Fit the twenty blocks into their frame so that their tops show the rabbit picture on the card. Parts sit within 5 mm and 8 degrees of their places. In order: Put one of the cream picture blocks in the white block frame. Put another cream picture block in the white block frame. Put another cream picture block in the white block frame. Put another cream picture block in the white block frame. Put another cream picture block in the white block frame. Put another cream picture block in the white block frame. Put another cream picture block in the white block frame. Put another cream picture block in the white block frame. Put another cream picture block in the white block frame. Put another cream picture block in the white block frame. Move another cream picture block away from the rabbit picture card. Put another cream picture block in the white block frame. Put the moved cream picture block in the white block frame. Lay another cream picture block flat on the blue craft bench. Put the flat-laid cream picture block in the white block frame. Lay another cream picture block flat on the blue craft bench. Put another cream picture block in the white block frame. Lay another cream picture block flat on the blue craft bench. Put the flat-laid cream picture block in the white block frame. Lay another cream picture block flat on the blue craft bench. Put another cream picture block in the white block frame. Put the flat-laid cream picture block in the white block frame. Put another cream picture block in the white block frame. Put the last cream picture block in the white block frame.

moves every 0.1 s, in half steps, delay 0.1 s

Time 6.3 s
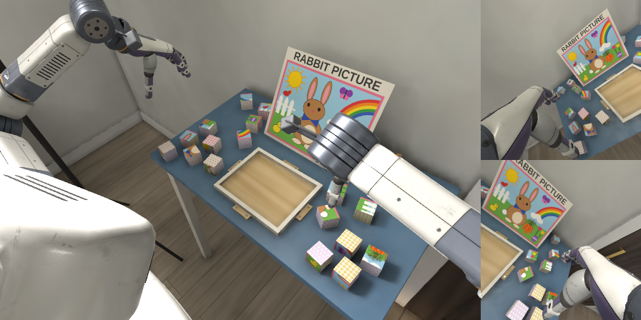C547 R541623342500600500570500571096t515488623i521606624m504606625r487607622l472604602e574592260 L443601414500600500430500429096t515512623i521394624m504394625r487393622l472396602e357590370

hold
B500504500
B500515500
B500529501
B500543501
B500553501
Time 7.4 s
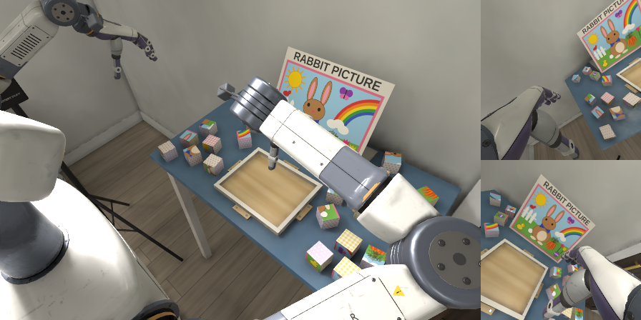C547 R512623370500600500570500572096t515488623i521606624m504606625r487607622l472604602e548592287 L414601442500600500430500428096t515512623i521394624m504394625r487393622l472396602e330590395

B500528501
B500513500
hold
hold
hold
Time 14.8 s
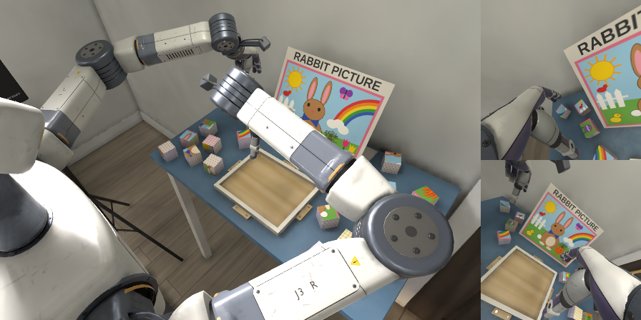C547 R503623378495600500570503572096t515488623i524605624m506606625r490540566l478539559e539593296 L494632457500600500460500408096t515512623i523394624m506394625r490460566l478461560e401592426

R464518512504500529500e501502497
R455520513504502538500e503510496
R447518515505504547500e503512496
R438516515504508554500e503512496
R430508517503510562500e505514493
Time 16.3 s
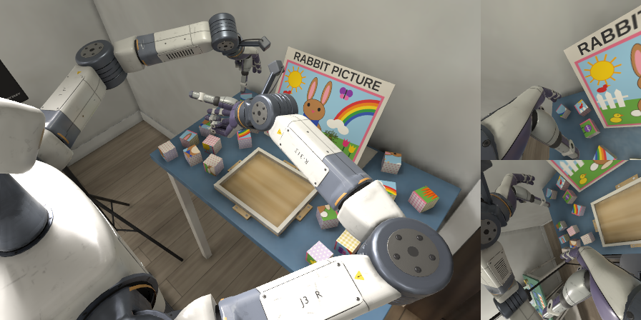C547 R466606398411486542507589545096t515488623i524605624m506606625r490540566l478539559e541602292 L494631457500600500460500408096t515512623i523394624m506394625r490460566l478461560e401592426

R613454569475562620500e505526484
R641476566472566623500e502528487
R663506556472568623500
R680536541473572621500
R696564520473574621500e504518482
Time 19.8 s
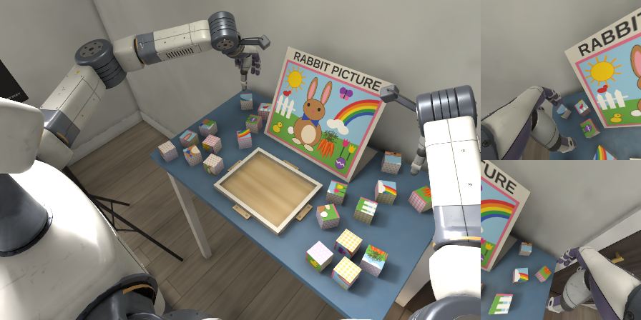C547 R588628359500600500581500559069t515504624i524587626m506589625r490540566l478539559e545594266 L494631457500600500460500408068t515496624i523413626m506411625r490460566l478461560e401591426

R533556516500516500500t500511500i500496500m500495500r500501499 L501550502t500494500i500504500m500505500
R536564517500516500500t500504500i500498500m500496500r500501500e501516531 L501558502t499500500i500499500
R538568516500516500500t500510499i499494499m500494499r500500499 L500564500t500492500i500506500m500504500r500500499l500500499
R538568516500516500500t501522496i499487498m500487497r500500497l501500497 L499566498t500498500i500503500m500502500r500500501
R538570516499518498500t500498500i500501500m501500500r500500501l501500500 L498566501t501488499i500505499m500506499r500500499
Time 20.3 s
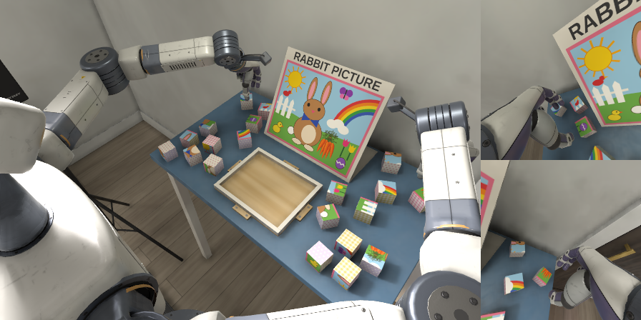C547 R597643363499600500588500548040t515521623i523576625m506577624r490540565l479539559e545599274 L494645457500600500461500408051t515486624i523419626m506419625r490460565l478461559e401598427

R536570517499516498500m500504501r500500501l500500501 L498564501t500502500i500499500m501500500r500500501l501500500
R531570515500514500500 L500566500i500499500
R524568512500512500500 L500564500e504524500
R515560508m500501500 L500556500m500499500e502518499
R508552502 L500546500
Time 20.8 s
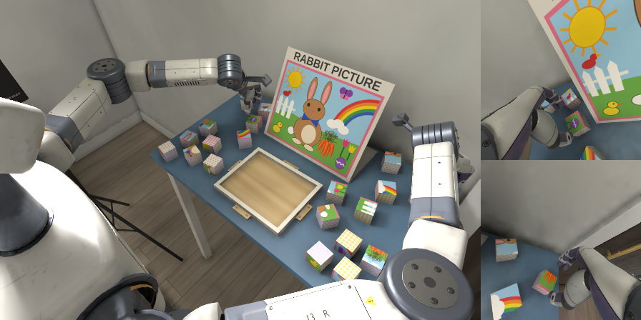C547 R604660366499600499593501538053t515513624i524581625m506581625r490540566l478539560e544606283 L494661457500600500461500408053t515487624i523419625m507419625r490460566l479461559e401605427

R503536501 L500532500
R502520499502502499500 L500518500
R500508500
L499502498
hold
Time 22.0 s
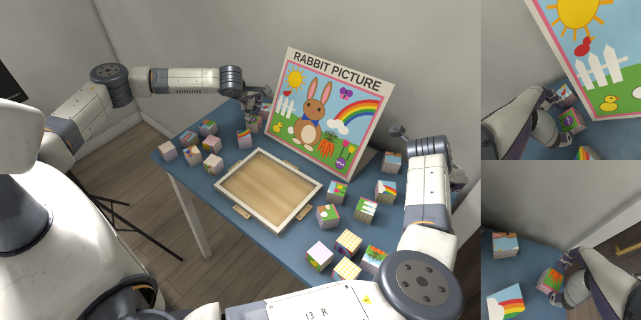C547 R604666366500600500593500537054t515513624i524581625m506581625r490540566l478539560e544609283 L494666457500600500461500408053t515487624i523419625m507419625r490460566l479461559e401608427

R500528500 L500528500
R498522501 L502520499
R500514500 L502512499
hold
hold
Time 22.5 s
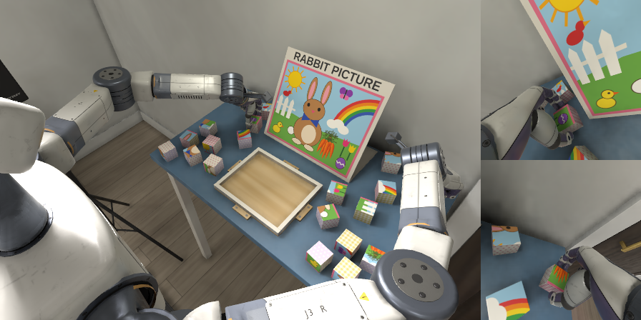C547 R604672366500600499593500536054t515513624i524581625m506581625r490540566l478539560e543611284 L494672457500600500461500408053t515487624i523419625m507419625r490460566l479461559e402610426

hold
Lt500495500i500505500m500505500
hold
Lt500495500i500505500m500505500
Lt500496500i500505500m500505500
Lt500496500i500505500m500505500
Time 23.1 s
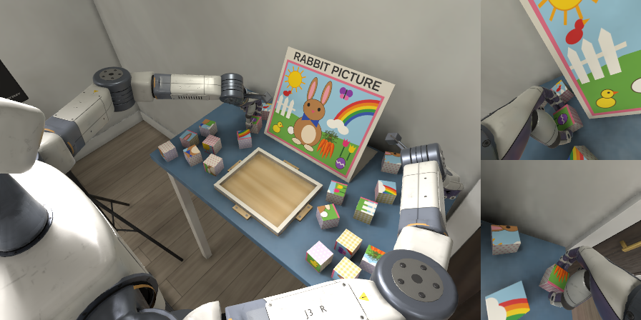C547 R604672366500600499593500536054t515513624i524581625m506581625r490540566l478539560e543611284 L494672457500600500461500408044t515483625i523424625m507424625r490460566l479461559e402610426

Lt500497500i500501500m500501500
Lt501489498i500504499m500504499r500500498l500500498
Lt501481496i499507498m499507497r500500497
Lt502480495i499509498m499509497l501500497
Lt501479495i499511498m499511497r500500497
Lm500511497r500500497l501499497
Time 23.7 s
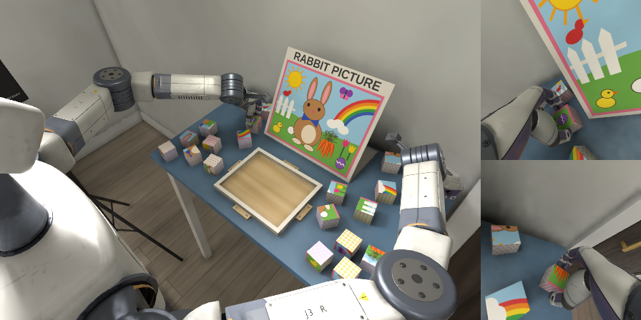C547 R604672366500600499593500536054t515513624i524581625m506581625r490540566l478539560e543611284 L494672457500600500461500408040t515480624i523425625m506425625r490460563l479461557e402610426

Lt501480496
L500498500r500500497l500500498
L500492500i499511498l500500498
L500480500r500499497l500500498
L500456500
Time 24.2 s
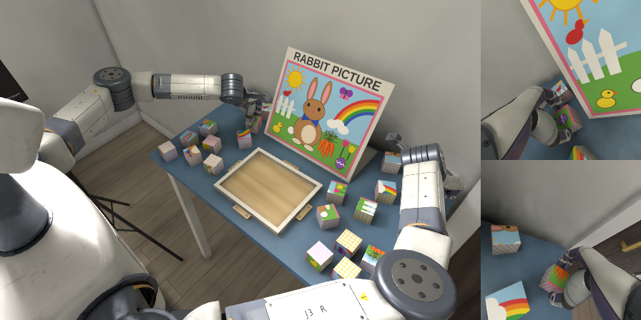C547 R604672366500600499593500536054t515513624i524581625m506581625r490540566l478539560e543611284 L494672457500600500461500408040t515481624i524426625m506426625r490460560l479460554e402610426

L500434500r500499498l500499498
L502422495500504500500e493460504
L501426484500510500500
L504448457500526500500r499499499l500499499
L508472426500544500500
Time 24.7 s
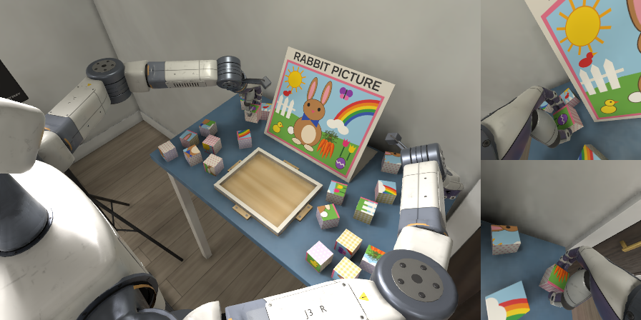C547 R604672366500600500593500536054t515513624i524581625m506581625r490540566l478539560e543611284 L494656455500600500457500410040t515481624i524426625m506426625r490459557l478459551e399602427

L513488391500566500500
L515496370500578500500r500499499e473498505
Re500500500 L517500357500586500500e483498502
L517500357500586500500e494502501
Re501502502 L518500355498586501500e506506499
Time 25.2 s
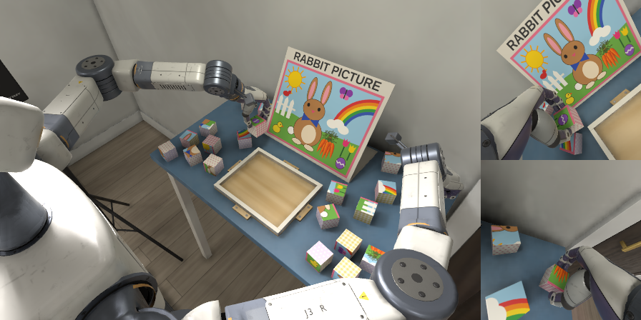C547 R604672366500600500593500536054t515513624i524581625m506581625r490540566l478539560e543611284 L498653427500600501414501450040t515481624i524426625m506426625r490457556l478458551e394602428

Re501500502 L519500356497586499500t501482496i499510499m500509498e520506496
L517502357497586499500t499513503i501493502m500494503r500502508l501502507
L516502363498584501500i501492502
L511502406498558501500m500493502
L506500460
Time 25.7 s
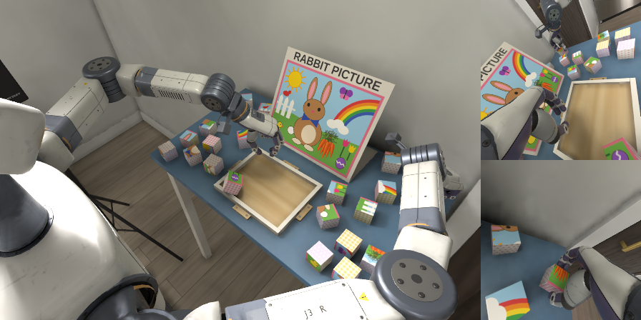C547 R604672366500600499593500536054t515513624i524581625m506581625r490540566l478539560e543611284 L502653392500600501402500519030t515475624i523430625m506430625r490459563l479460557e402604427

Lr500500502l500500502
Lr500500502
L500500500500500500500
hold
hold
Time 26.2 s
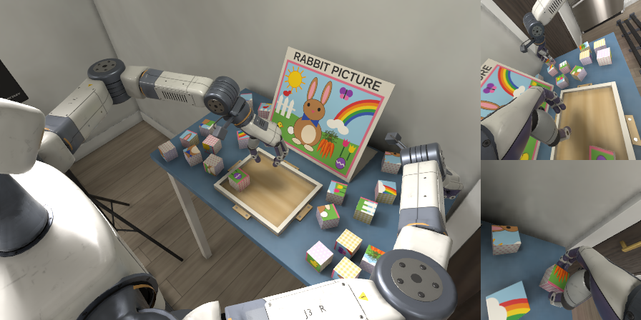C547 R604672366501600499593500536054t515513624i524581625m506581625r490540566l478539560e543611284 L502653390500600500403500523034t515478624i523429625m506428625r490459565l479460559e402604427

hold
L498500501t500501500i500499500m500499500
L498496501t500510500i500490500m500490500
L498494501500498500500
L494490501500490500500m500493500
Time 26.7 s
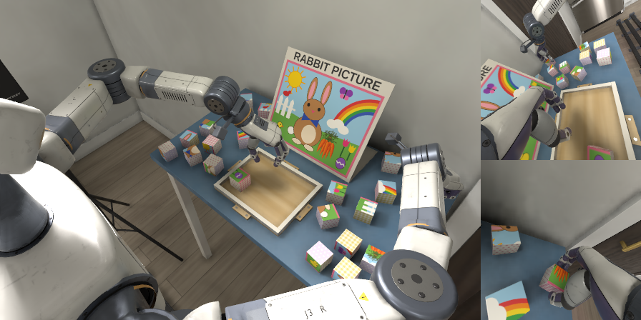C547 R604672366500600499593500536054t515513624i524581625m506581625r490540566l478539560e543611284 L502653390500600500403500523049t515485624i524421626m506421625r490459565l479460559e402604427

L485490501500478500500
L471494504500460500500
L458498506500444500500
L449498507500432500500
L447500508500426500500
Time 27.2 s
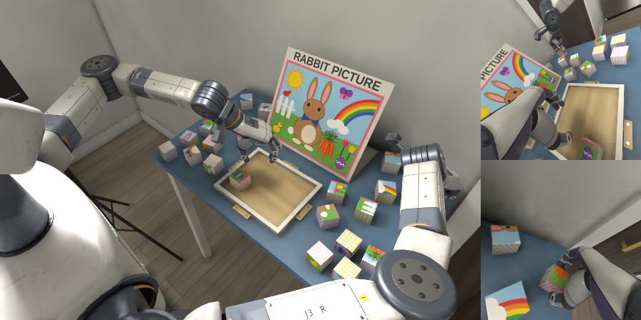C547 R604672366500600500593500536054t515513624i524581625m506581625r490540566l478539560e543611284 L494651391500600500401500488054t515488624i523419625m506419625r490459566l479460559e397602428

L446506506500424500500e496490500
L447514508500426500500
L454528506500436500500
L464542505498448501500
L477550503499466503500
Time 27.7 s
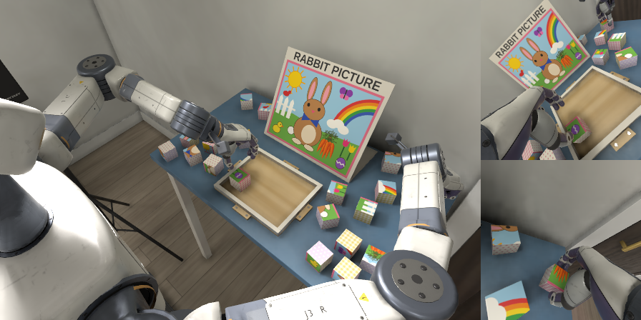C547 R604672366500600500593500536054t515513624i524581625m506581625r490540566l478539560e543611284 L483655393501600500421501439054t515488624i523419625m506419625r490459566l479460559e396602428

L488550502501482502500
L495536498
L499522498
hold
L500504500
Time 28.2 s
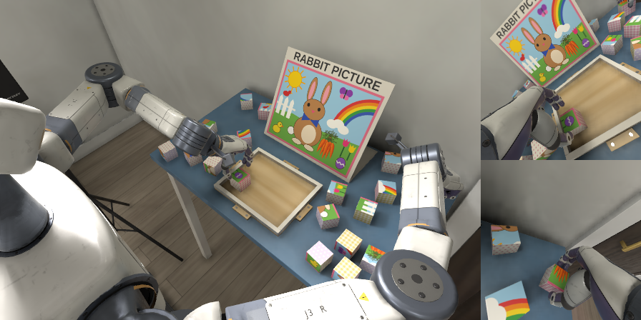C547 R604672366500600500593500536054t515513624i524581625m506581625r490540566l478539560e543611284 L481664393500600500428500430054t515488624i523419625m506419625r490459566l479460559e398607427

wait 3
L500502500500498500500
L500506500
L500514500498498501500
L500522500498498501500e505506497
L500528500e505510497
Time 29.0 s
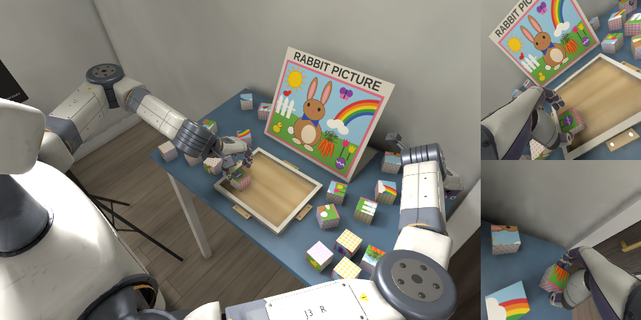C547 R604672366500600500593500536054t515513624i524581625m506581625r490540566l478539560e543611284 L481665393500600500429500430054t515488624i523419625m506419625r490459566l479460559e398608427

L500528500e504510498
L500522500
L500510500
L500504500
L500502500
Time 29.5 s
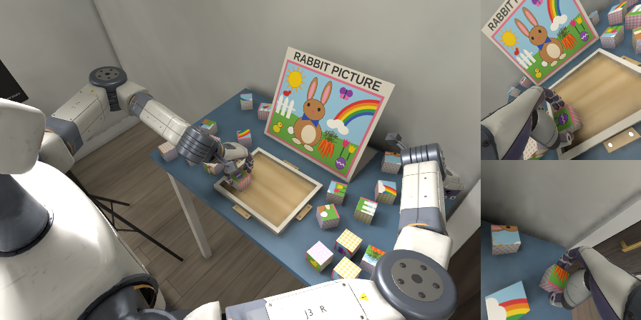C547 R604672366500600499593500536054t515513624i524581625m506581625r490540566l478539560e543611284 L481671393500600500429500429054t515488624i523419625m506419625r490459566l479460559e398610427

hold
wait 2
Lt500494500i500505500m500505500
hold
Li500505500m500505500
L500498500t500496500i500505500m500505500
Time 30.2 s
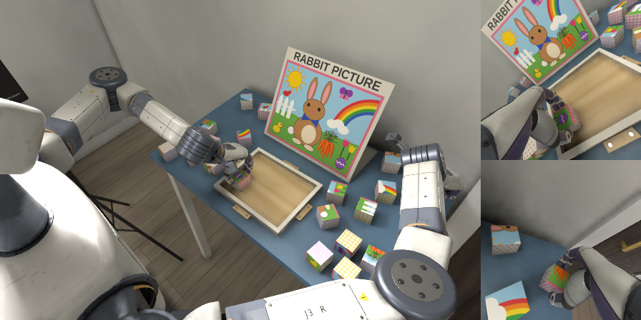C547 R604672366500600500593500536054t515513624i524581625m506581625r490540566l478539560e543611284 L481671393500600500430500429044t515483624i523424625m506423625r490459566l479460559e398610427

Lt500496500i500505500m500505500
Lt501494499i500503499m500503499
L500500500t501485497i500505499m500505498r500500497l500500498
Lt502479495i499508498m500508497
Lr500500497l501500497
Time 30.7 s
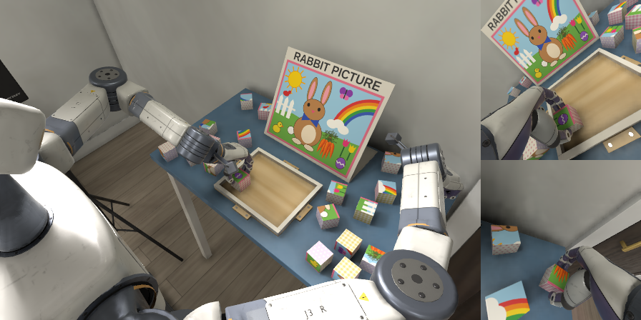C547 R604672366500600500593500536054t515513624i524581625m506581625r490540566l478539560e543611284 L481671393500600500430500429040t515481624i524425625m506425625r490459563l478460558e398610427

Lt501480496i499511498m500511497r500500497
Ll501499498
Lr500500497l500499498
L500496500
L500490500r500499497l500500498
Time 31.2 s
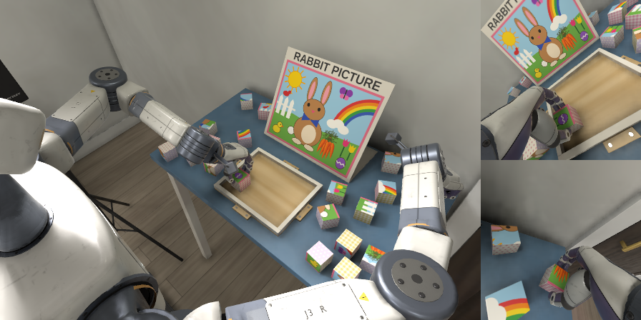C547 R604672366500600500593500536054t515513624i524581625m506581625r490540566l478539560e543611284 L481671393500600500430500429040t515481624i524426625m507426625r490459560l479460555e398610427

L503474496500506500500
L508452489500516500500r500499498l500499498
L518440479500532500500
L526442468500550500500r500499498l500499498
Re500500500 L536454461500564500500e500468500
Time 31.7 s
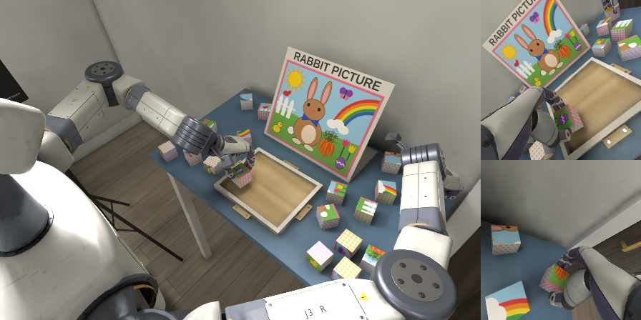C547 R604672366500600500593500536054t515513624i524581625m506581625r490540566l478539560e543611284 L484660389500600500417499444040t515481624i524426625m507426625r490458557l478458552e398605427

Re501500502 L540472456500572500500e506478499
Re501500502 L542488451500578500500e512488498
L544496450499580498500e520498494
Re500502500 L544498450499578498500e528500492
Re500504500 L544500450499578498500e536502490
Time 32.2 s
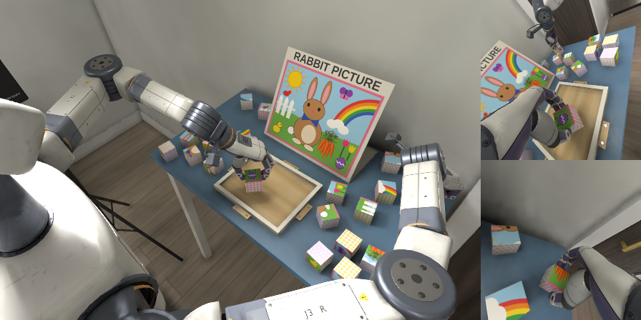C547 R604672366501600499593500536054t515513624i524581625m506581625r490540566l478539560e543611284 L494656378499600501400499505040t515481624i524426625m507426625r490458556l478458551e402602426

L542502451499578498500
L541504453497576499500
L537510458497568499500
L533520464499558498500
L522534473499544498500
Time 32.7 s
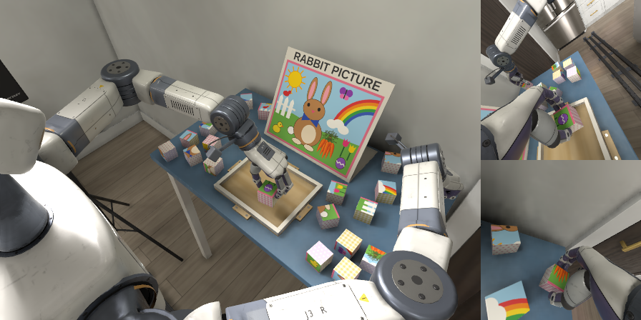C547 R604672366500600499593500536054t515513624i524581625m506581625r490540566l478539560e543612284 L503657367500600500418500557040t515481624i524426625m507426625r490458556l478458551e412604423

L512542485500526500500
L505538493500512500500
L502526499
L500514500
hold
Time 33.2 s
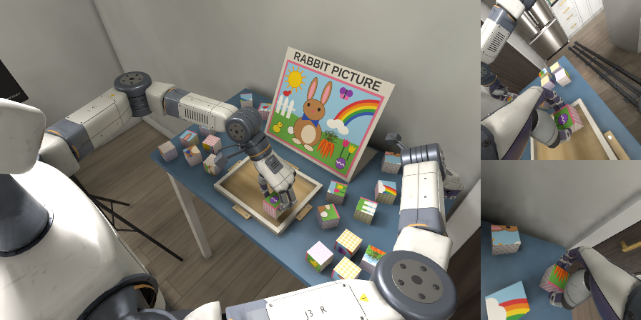C547 R604672366500600499593500536054t515513624i524581625m506581625r490540566l478539560e543612284 L505666365500600500428500570040t515481624i524426625m507426625r490458556l478458551e417612420

hold
hold
L500506496
L502512490500498500500
L501518484
L501518484e507500496
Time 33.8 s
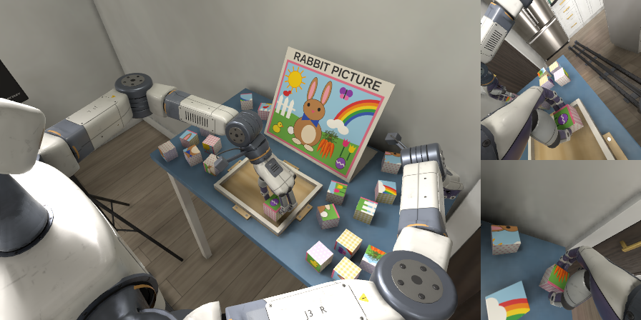C547 R604672366500600499593500536054t515513624i524581625m506581625r490540566l478539560e543612284 L505668363500600500428500569040t515481624i524426625m507426625r490458556l478458551e418613420

L501518484t503480495m499510497r499499500
L500512487
L499510489
L501506493
L500504496
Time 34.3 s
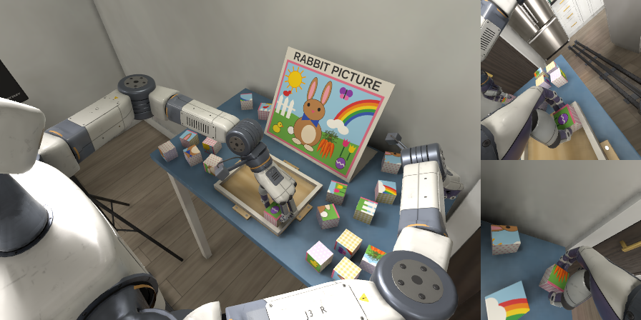C547 R604672366500600499593500536054t515513624i524581625m506581625r490540566l478539560e543612284 L505671360500600500428500569040t516481624i524426625m506426625r490457556l478458551e419613419

hold
hold
Rt500506500i500495500m500495500 Lt501490498i499505499m500505499
Lt501500500i501500500m500501500
R500498500i500495500m500495500 Lt500502500i500498500m500498500
Rt500504500i500495500m500495500 Lt500504500i500496500m500496500
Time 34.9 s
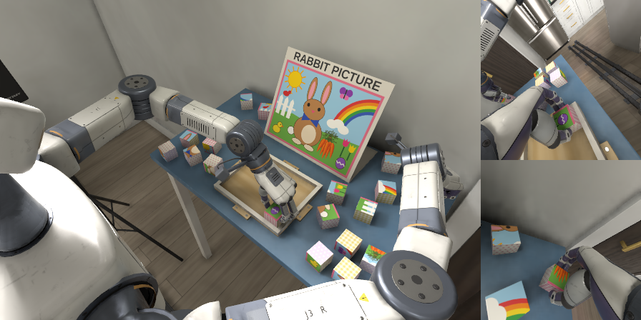C547 R604672366500600499593500536045t515517624i524577625m506577625r490540566l478539560e543612284 L506671360500600500428500569042t515482624i524425625m506425625r490457556l478458551e420614419

Rt500504500i500495500m500495500 L500500500t500505500i500494500m500493500r500501502l500501501
Ri500498500m500499500 Lt500505500i500495500m500495500r500500504l501503503
Rt501512498i499496499m500496499r500500498l501500498 Lt500503500r500501504l501502505
Rt501520495i499492498m500493497r500500497 Lt500501500r500502506
Rt501520496i499491498m500492497l501500497 Lr500502505l500500502
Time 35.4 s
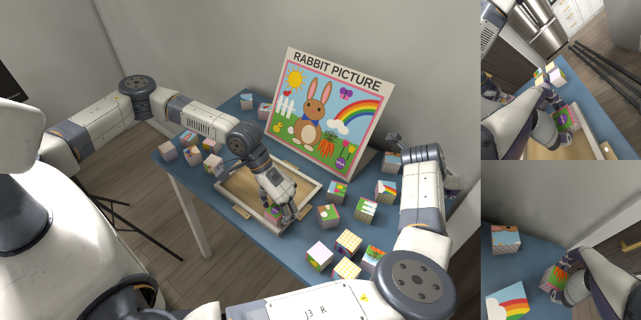C547 R604672366500600499593500536041t515519624i524575626m506575626r490540565l479539559e543611284 L506671360500600500428500569054t515488624i524419625m506419625r490458560l479461555e420614419

R500500500t501520496i499488498m500489497r500500497 L500500500r500501504l500500502
Rr500500497l501500498
Rl501500498 Lr500500502l501500502
R500496500i499490498r500500497l500500498 L500498500
R500490500 L500494500l501500502
R496472500t502521495r500501497l500500498 L500484500
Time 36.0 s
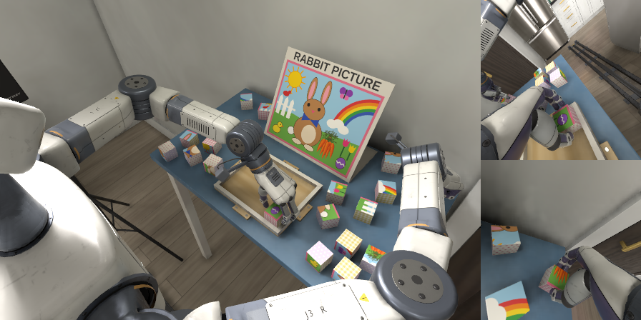C547 R604672366500600499593500536040t515519624i524574625m507574625r490540560l479539555e543611284 L506671360500600500428500569054t515488624i524419625m506419625r490460566l479461558e420614419

R491450500 L500474500
R471434502500496500500 L498468501
R441432504500492500500r499501498l500501499e508462468 L495470503502500499500
R408448506500490500500e510468459 L487476509504498498500
R381468506500486500500e506476460 L478486518506498494500
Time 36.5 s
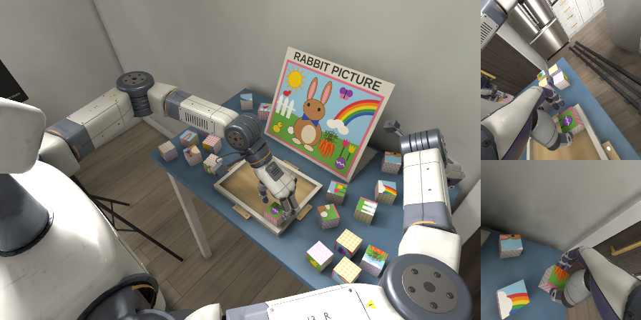C547 R597659367501600500592499539040t515519624i524574625m507574625r490541557l479540552e545604278 L505665360500600500428500569054t515488624i524419625m506419625r490460566l479461559e418610420

R366488508498484501500r500502499l500501499e504490464 L463494533509496491500
R358496510499484503500e502492474 L448498548513494486500
R358500510499484503500e501496486 L434500560517494484500
R355500509499484503500e500496500 L425500567520494483500
R355502509498482501500e499500512 L420500572522492482500
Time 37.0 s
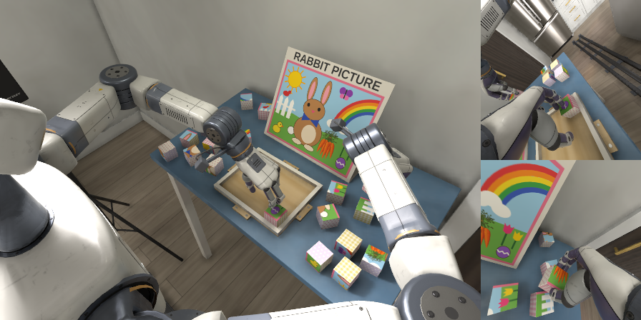C547 R567656369501600500587499549040t515519624i524574625m507574625r490543556l478541551e545603272 L496663369509599509425500566054t515488624i524419625m506419625r490460566l479461559e406608425

R355500509500482500500e498500522 L419502573522492482500
R354500511501484502500e497498533 L419502573523492483500
R356500511499484503500e493496547 L420502572523492483500
R356502511499484503500e492498554 L422502571523492483500
R360502509498482501500e488500563 L422504571523492483500
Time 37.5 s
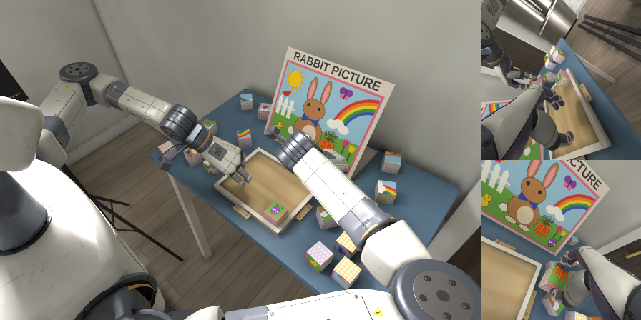C547 R529656371501600500579499562040t515519624i524574625m507574625r490543556l478541551e544602281 L475663389524592531421500561054t515488624i524419625m506419625r490460566l479461559e370607429

R367500509498484501500e485498569 L426502566521494484500
R379502507498486501500e481502571 L433504558520494487500
R405510505499490503500e480506560 L447506549517496489500
R439520505501492502500 L463510533512496493500
R470532503 L477516521507498496500
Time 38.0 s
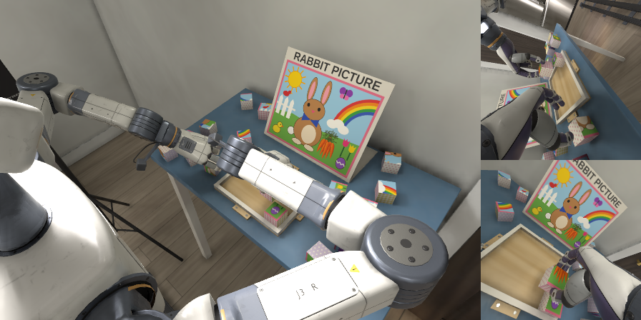C547 R501657372500600500571500570040t515519624i524574625m507574625r490543556l478541551e541602294 L460663403532583546418501557054t515488624i524419625m506419625r490460566l479461559e350608424

R489540501 L491514509
R497540499 L497514504
R500530500 L501512502
R500514500
R502506499 L500502500
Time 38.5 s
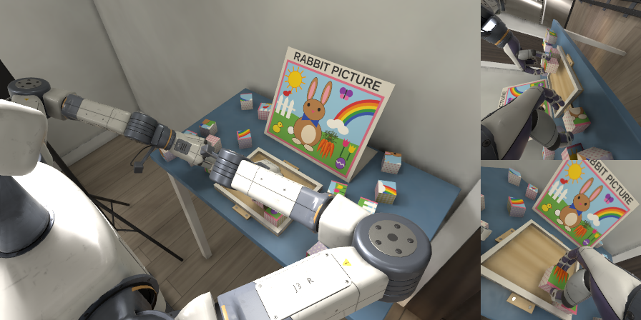C547 R497665373500600500570500571040t515519624i524574625m507574625r490543556l478541551e540608297 L457667407533581548417500556054t515488624i524419625m506419625r490460566l479461559e345610422

hold
hold
hold
R501506493 L501504502
R501512486497500499500 L499508503
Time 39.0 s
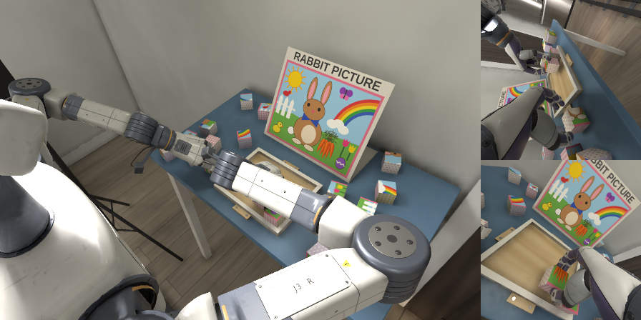C547 R497666372500600500570500571040t515519624i524574625m507574625r490543556l478541551e540608296 L457667407533581548417500556054t515488624i524419625m506419625r490460566l479461559e345610422

R501516481 L501518506
R500516482 L502528508502500499500
R501516484499502498500 L505538509
R500516487 L506538506
R499512489 L505530504
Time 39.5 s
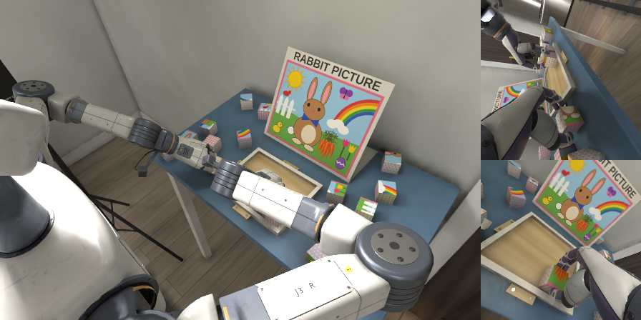C547 R498670368501600499571500571040t515519624i524574625m507574625r490543556l478541551e540610294 L458674408533581549417500556054t515488624i524419625m506419625r490460566l479461559e347613422

R501508493 L502518504
hold
R501502497 L500502500
hold
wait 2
Rt501511498i500495499m499495499 Lt500494500i500505500m500505500
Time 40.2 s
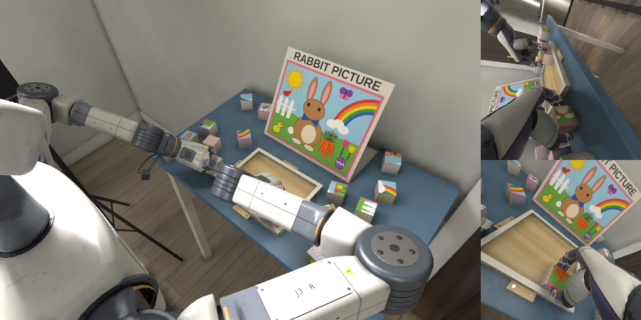C547 R498671367501600499571500571040t515520624i524574625m507574625r490543556l478541551e541611294 L458677409533581549417500556054t515488624i524419625m506419625r490460566l479461559e347614422

Rt500499500i500499500m500499500
Rt500498500i500502500m500502500 Li500505500m500505500
Rt500496500i500504500m500504500 Lt500496500i500505500m500505500
Rt500494500i500507500m500507500r500499502l500500501 Li500505500m500505500
R500498500r500497503l500499504 Lt500498500i500501500m500501500
